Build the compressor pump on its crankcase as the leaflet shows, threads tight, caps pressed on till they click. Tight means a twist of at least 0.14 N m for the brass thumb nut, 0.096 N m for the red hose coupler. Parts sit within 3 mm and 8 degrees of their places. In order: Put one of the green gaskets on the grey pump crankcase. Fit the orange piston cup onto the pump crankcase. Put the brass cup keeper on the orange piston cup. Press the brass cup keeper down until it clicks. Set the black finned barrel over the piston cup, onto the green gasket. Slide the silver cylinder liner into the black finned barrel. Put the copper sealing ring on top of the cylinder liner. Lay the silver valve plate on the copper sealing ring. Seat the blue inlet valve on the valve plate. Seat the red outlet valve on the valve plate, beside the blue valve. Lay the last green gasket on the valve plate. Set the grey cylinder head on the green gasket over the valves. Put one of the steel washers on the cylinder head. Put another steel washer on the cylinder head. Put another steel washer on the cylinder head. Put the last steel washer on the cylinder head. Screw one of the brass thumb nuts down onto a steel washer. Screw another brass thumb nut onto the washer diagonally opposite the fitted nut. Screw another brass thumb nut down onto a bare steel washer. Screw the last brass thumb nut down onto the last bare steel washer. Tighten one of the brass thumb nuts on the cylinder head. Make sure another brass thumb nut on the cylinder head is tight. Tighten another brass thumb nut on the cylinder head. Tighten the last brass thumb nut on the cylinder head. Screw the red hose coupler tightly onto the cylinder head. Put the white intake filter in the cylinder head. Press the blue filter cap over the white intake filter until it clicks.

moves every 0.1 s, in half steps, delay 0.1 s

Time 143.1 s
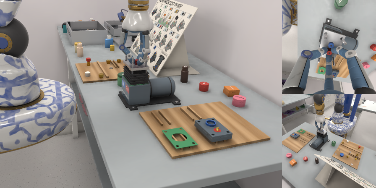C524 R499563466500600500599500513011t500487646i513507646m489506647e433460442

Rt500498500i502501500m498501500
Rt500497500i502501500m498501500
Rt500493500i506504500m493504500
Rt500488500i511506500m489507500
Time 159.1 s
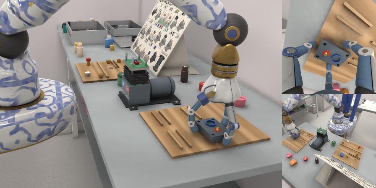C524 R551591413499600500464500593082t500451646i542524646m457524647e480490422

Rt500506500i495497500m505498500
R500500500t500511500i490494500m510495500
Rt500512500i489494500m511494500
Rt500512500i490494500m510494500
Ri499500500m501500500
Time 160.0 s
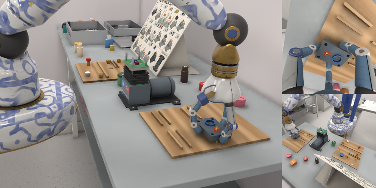C524 R551591414499600500464500593061t500464646i534519646m465519646e480490422

hold
Ri482493495
hold
Rm518493495
R500488500
R500468500
R493450510
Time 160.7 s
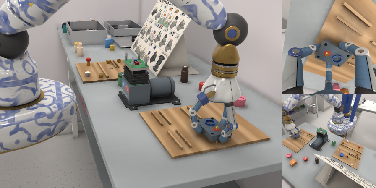C524 R551591413499600500464500593060t500464646i534518646m466519646e480490422

R479436527i481493495m519493495
R465434544
R455442560500502500500
R450450569
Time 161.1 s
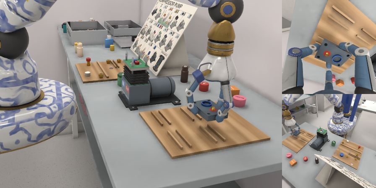C524 R547578419500600500464500593060t500465646i534519646m466519647e473482426

R446452571
R445452571t500509498i480494495
R445450573
R447450572
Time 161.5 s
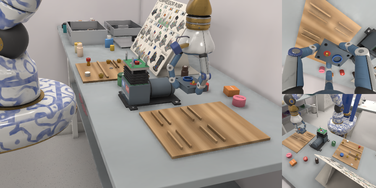C524 R535567434500600500465501594060t500465646i534519646m466519647e461471433

R447452572501502502500
R447452572i480493494m520494494
R447452572
R448458570
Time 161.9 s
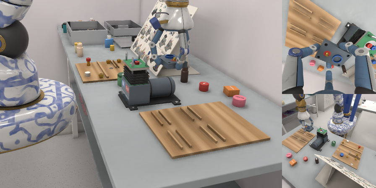C524 R523557450500600499466501594060t500465646i534519647m466520647e448465438

R449472567t500508498i481494494
R457484559
R469494543
R481498526
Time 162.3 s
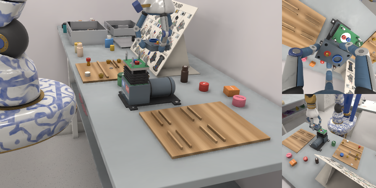C524 R512550465500600499466501594060t500465646i534520646m466520647e439461440

hold
hold
Rt500507498i480494494
hold
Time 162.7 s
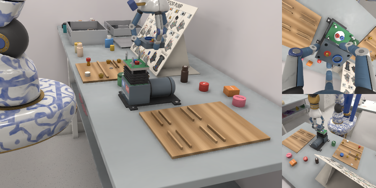C524 R510550468500600499466501594060t500465646i534520646m466520647e438461441

R493502499
R480506496502502499500
R468508493
R461510491
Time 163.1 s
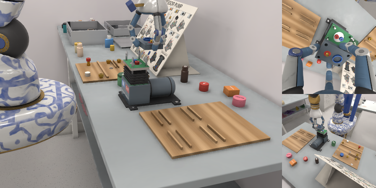C524 R509551468500600500466500594060t500465646i534520646m466520647e436461441

R464510492503500501500
R470508492
R480504494500502500500
Rt500506498i480495494m520494494
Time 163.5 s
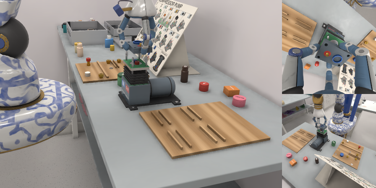C524 R500553466500600501467499594060t500465646i534520646m466520647e429459440

hold
hold
Rt500506499
R500500500m520495494
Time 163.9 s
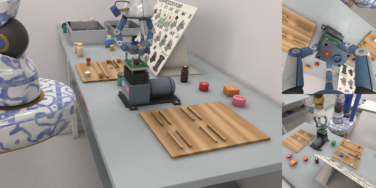C524 R499554465500600501467499595060t500465645i534520646m466520647e428459440

R500504500
R500506500502498499500
R500508500i480496494
R499508498
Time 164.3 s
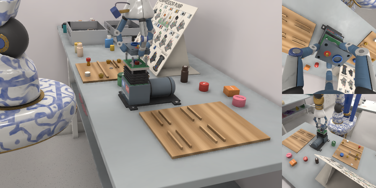C524 R499555465500600501467499594060t500465646i534520646m466521647e429459440

R500508500
R500506500
R498506501t500505499
R498508501
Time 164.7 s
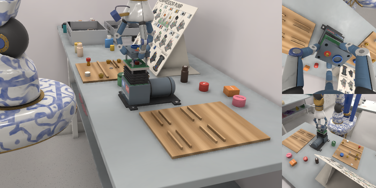C524 R499557465500600502467499594060t500466646i534521646m466521646e429459440

R500504500
hold
hold
hold
